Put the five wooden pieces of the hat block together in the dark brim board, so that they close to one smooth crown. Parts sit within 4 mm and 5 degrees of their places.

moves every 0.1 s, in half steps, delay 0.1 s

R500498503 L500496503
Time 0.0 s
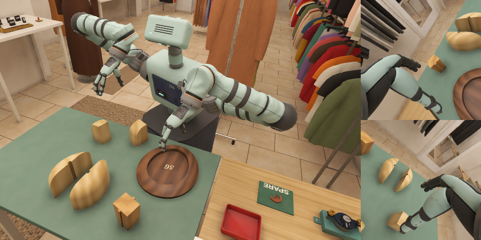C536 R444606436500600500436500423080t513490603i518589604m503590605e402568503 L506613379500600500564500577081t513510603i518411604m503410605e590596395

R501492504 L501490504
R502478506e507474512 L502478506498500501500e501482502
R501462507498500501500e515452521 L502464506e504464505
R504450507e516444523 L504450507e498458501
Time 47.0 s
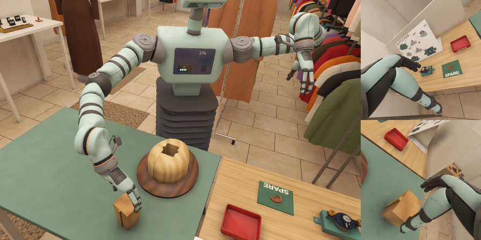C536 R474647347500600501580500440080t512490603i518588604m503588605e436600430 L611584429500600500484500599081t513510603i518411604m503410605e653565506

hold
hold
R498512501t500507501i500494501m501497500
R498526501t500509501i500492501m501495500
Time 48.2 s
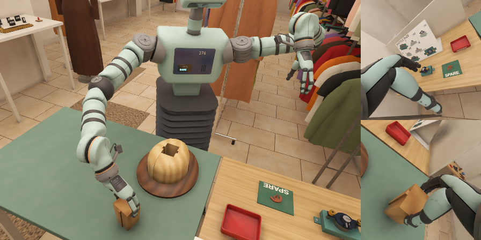C536 R473654347500600500579500439062t512502604i518576605m504577605e438603430 L611584429500600500484500599081t513510603i518411604m503410605e653565506

Rt501512500i500493500m500498500
Rt501522499i499487500m500495500
Rt501529497i499482499m500492499
Rt501527497
Rt501527497i500481499m500490499
R500494503
R501480504
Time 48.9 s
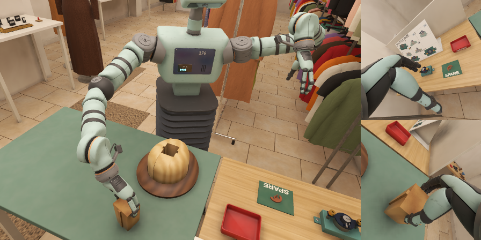C536 R473654347500600500579500439058t512504604i518575605m503576605e438603430 L611584429500600500484500599081t513510603i518411604m503410605e653565506

R502464509500496500500
R513446528500476500500
R524434550500456500500
R531430562499446498500
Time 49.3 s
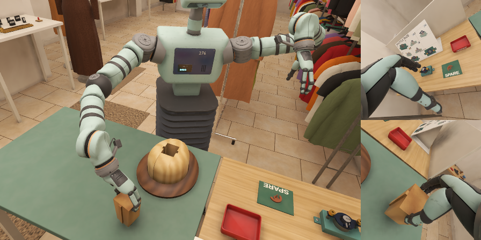C536 R475648349500600500584500446058t512504605i518574605m503575605e435600430 L611584429500600500484500599081t513510603i518411604m503410605e653565506

R535434567502442499500
R534438568502440499500
R535440567502440499500
R536444569502438499500
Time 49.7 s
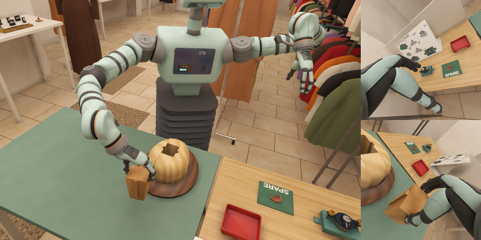C536 R482634363500600499599500486058t512504605i518574605m503575605e431593431 L611584429500600500484500599081t513510603i518411604m503410605e653565506

R535444570502438499500
R535442570501438502500
R536442569501438502500
R535446567502440499500
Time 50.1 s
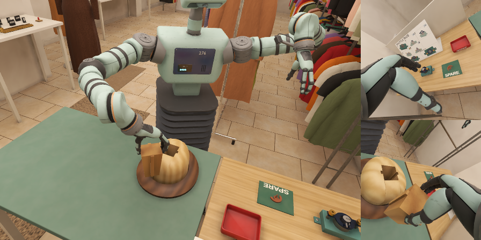C536 R490622377500600499595501532058t512504605i518574605m503575605e432586430 L611584429500600500484500599081t513510603i518411604m503410605e653566506

R536450569502440499500t503528496m500491499
R535458570503438500500
R534470568503440500500
R533496564502442499500
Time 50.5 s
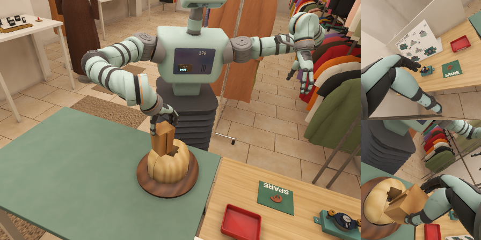C536 R497613390500600499575500567058t512504604i518575605m503575605e437578428 L611584429500600500484500599081t513510603i518411604m503410605e653565506

R530522558500448500500
R520542540500466500500
R508550522502482499500
R501538510
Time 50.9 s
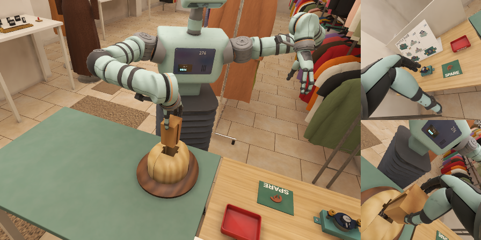C536 R504617403500600499540501592058t513504604i518575605m503575605e442578427 L611584429500600500484500599081t513510603i518411604m503410605e653566506

R498522504
R497508503500500500500
hold
R500496503
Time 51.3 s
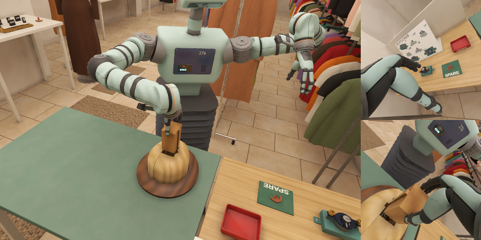C536 R504623404500600500537500593058t513504604i518575605m503575605e442582426 L611584429500600500484500599081t513510603i518411604m503410605e653566506

hold
hold
R498502501
R498508501501500502500
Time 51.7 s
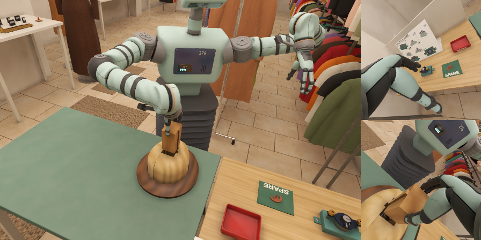C536 R505623404500600500537500593058t513504604i518575605m503575605e442582426 L611584429500600500484500599081t513510603i518411604m503410605e653566506

R498512504
R498516504
R498518504t501527496
R498516501
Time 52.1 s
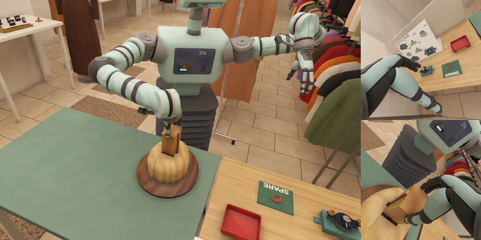C536 R505627404500600501537499593058t513504604i518575605m503575605e442583426 L611584429500600500484500599081t513510603i518411604m503410605e653566506

R498512501
R497506503
R498502504
hold
